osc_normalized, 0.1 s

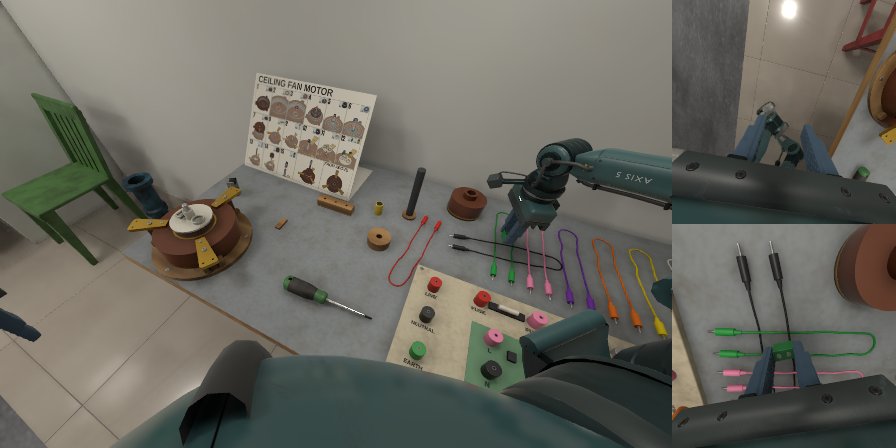R 364 -553 55, 0 -1 -100, 86 -51 1, 25. L 331 330 182, 0 0 -100, 71 -70 0, 46. Base. Head -18 46. Camera 106 -25 510, 66 -22 -72, -32 -95 0

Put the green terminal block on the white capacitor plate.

[0.022, 0.137, 0.002, 0.000, 0.007, -0.016, 1.00, 0.000, 0.000, 0.000, 0.000, 0.000, 0.000, 0.16, 0.000, 0.000, 0.000, 0.000, 0.000]
